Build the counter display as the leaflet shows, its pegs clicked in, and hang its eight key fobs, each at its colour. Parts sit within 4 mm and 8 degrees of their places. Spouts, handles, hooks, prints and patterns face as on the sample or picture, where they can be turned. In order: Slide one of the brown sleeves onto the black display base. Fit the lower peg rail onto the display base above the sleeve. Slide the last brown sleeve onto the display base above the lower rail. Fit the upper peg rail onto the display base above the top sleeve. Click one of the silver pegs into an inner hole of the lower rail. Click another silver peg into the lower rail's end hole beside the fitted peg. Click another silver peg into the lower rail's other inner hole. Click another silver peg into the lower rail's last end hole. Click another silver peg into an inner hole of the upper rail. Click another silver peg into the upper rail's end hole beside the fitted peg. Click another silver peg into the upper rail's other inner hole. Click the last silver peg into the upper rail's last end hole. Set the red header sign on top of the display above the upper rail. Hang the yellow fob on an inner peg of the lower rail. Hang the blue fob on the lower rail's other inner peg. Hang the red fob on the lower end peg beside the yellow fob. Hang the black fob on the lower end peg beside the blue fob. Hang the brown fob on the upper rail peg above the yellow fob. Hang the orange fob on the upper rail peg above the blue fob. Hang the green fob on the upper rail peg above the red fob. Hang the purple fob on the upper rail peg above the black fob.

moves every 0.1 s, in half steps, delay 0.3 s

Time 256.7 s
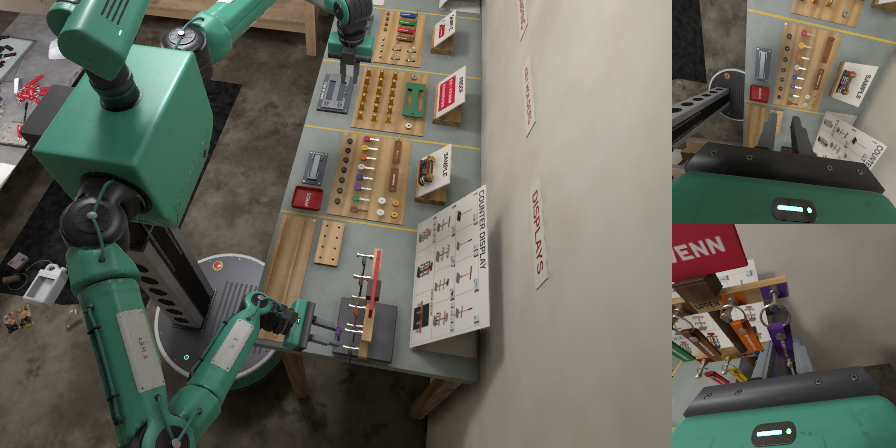C559 R503770332591538484483499401026e426703265 L509712494499600500599501483021e457682566

R532500493502498502500
R528502493
R518506495500500500500
R508508500
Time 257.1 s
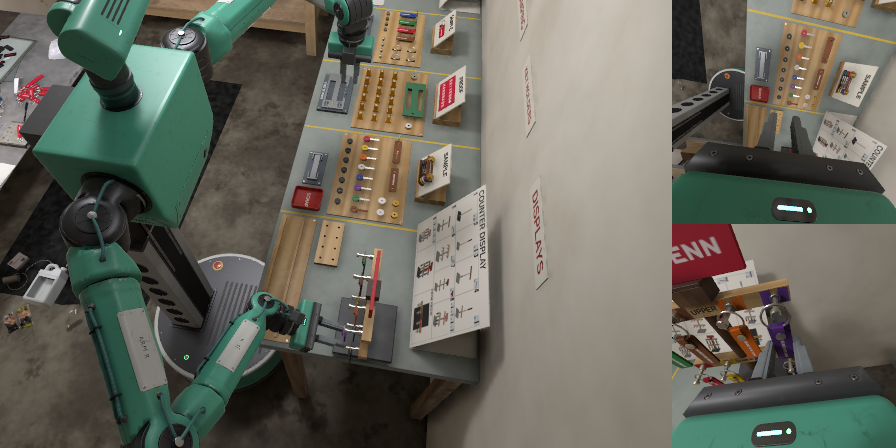C559 R507770332591538484483500401026e428703266 L510712494499600500599501483021e457682566

R502508500
R498506500500500500514
hold
hold
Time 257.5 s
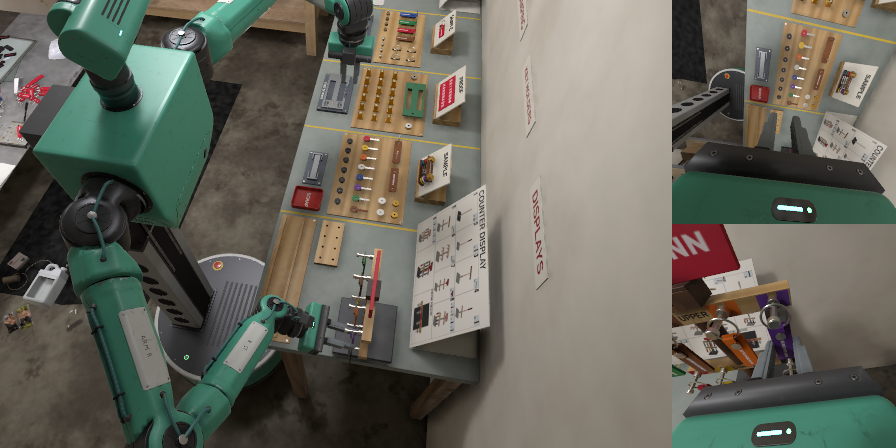C559 R511772331591539485483500401026e429703267 L510712494499600500599501483021e457682566

hold
hold
hold
hold
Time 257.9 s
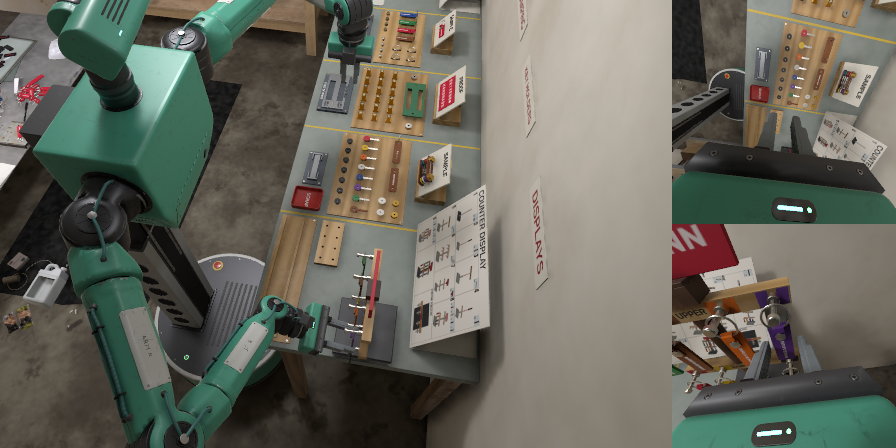C559 R511773331591539485483500401040e429703267 L510712494499600500599501483021e457682566

hold
R486494500
R472486503
R458470507e486486490
R452454508
R464438505
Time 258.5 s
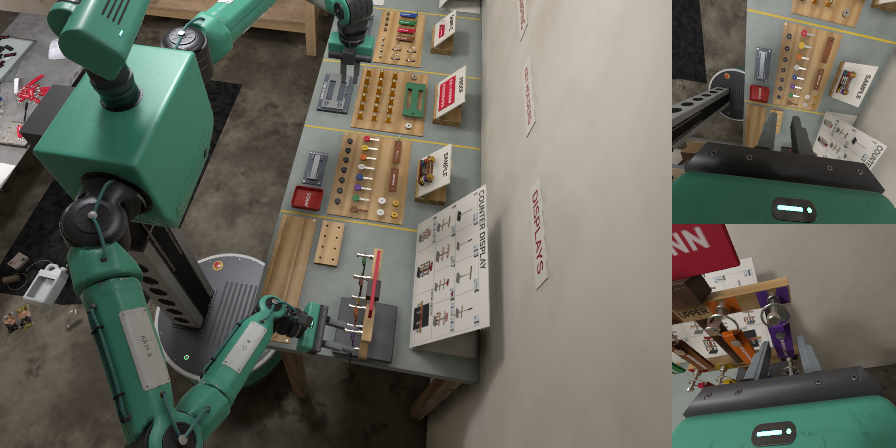C559 R510772331591539485483500401040e429703267 L510712494499600500599501483021e457682566

R480428503
R492440500
R498458500
R500478500
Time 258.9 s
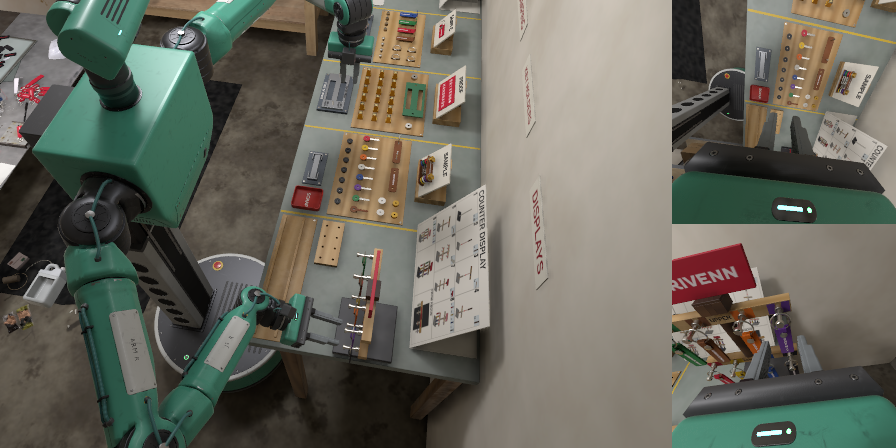C559 R501761333591539485483500401040e424699264 L509712494499600500599501483021e457682566

hold
hold
hold
R481498473
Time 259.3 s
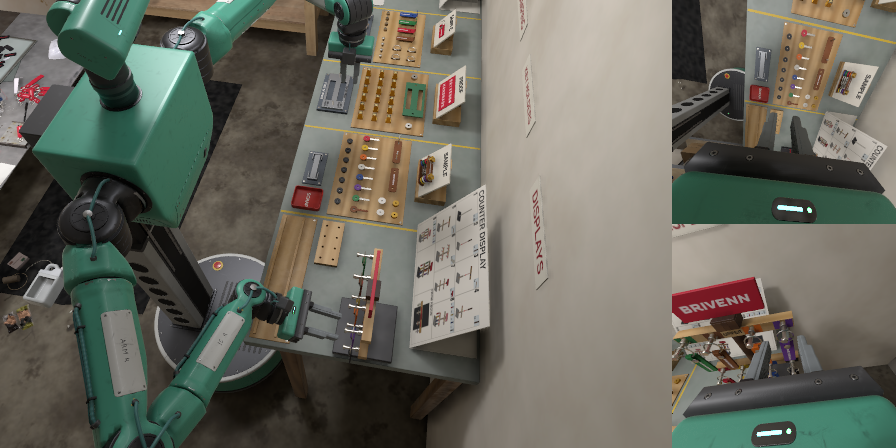C559 R501753333591539485483500401040e421695262 L510712494499600500599501483021e457682566

R464498445e425478474
R452500428
R447498422
R452500427
R460500439
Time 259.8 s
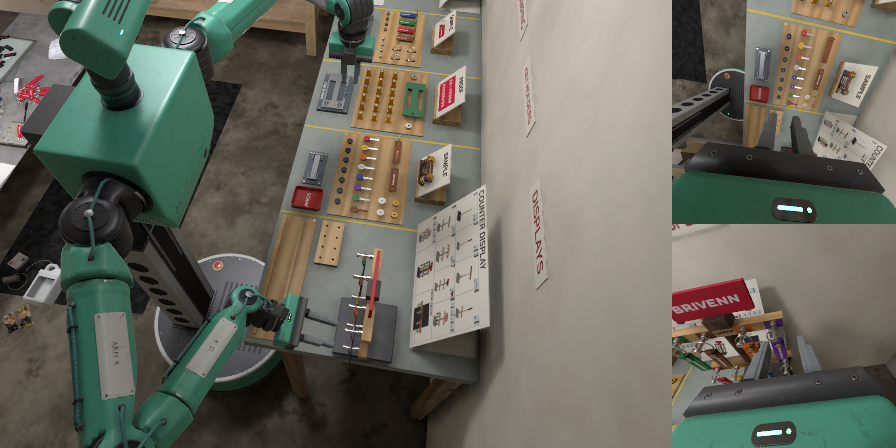C559 R498753327591539485483500401040e412693259 L510712494499600500599501483021e457682566

R477498465
R494498490
hold
hold
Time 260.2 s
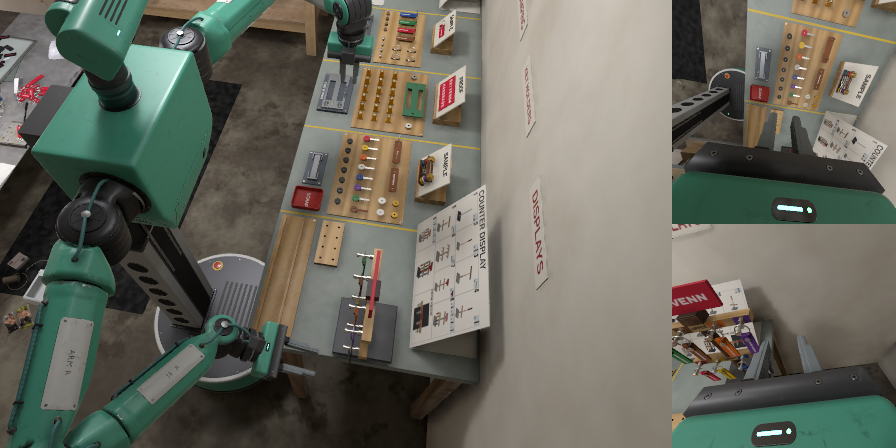C559 R488753311591539485483500401040e387688255 L509712493499600500599501483021e457682566

hold
hold
hold
R496498502
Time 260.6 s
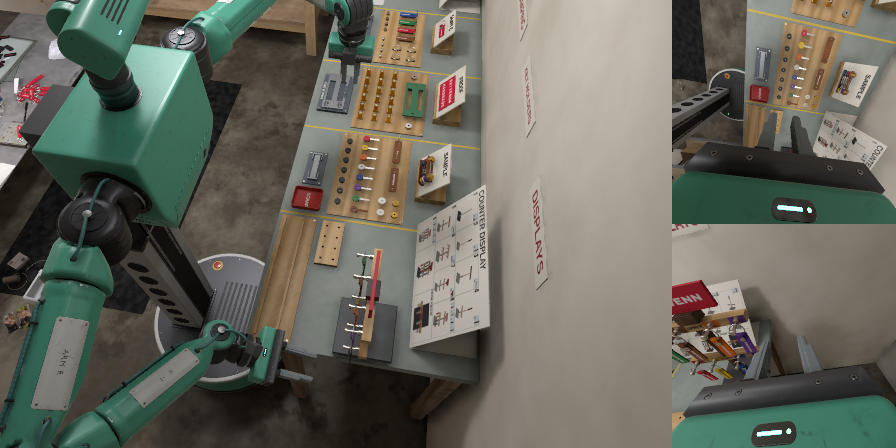C559 R487753310591539485483500401040e385688255 L510712493499600500599501483021e458682566

hold
hold
hold
hold
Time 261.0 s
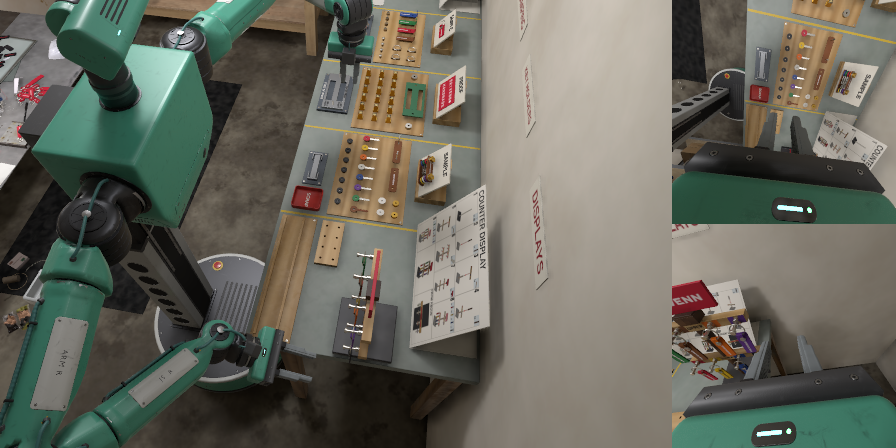C559 R487753310591539485483500401040e385688255 L509712493499600500599501483021e457682566

hold
hold
hold
hold
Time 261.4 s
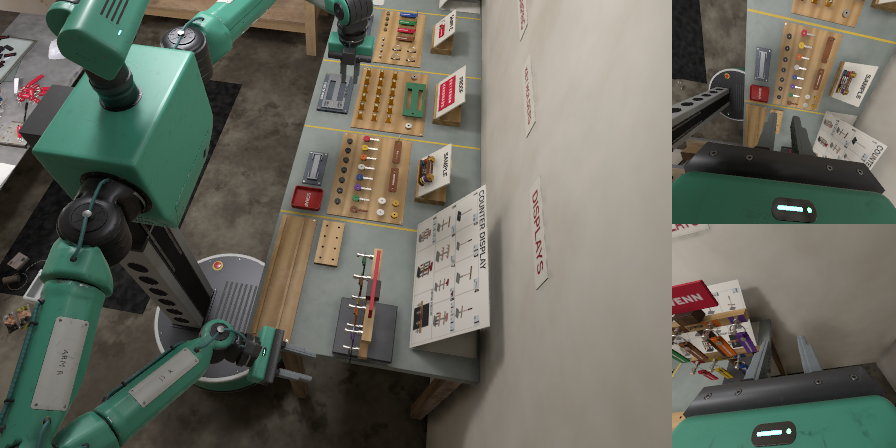C559 R487753310591539485483500401040e385688255 L510712493499600500599501483021e458682566

hold
hold
hold
hold
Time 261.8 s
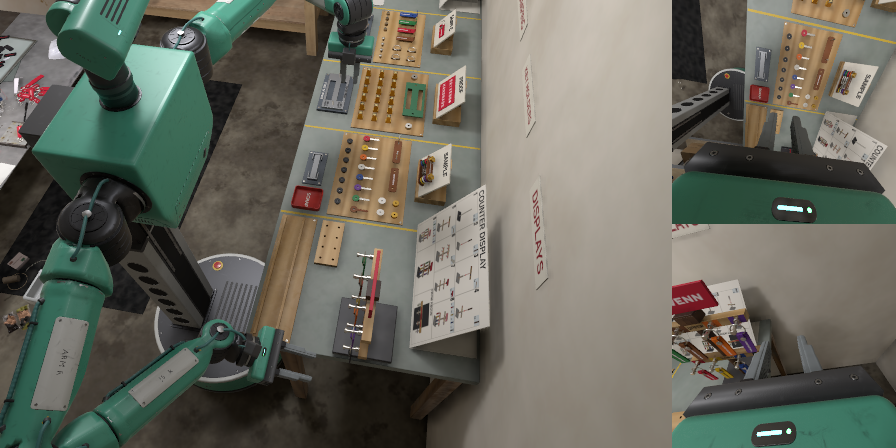C559 R487753310591539485483500401040e385688255 L509712493499600500599501483021e458682566

done
